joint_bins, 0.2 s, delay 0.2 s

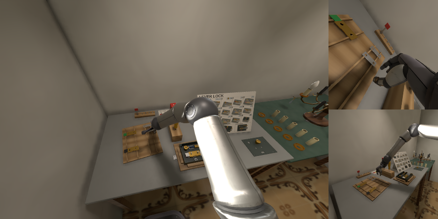R joints 112 3 24 83 68 21 -80, 596 -27 891, -1 0 -100, 100 10 -1, 15, tips 13 20 104, 13 59 105, 5 36 63, -8 33 56. Torso joints 832. Base. Camera 133 -15 1510, 72 -13 -68, -17 -98 0

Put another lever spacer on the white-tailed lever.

119 126 132 113 141 130 110 49 128 128 128 128 128 128 128 128 128 128 128 128 128 128 128 128
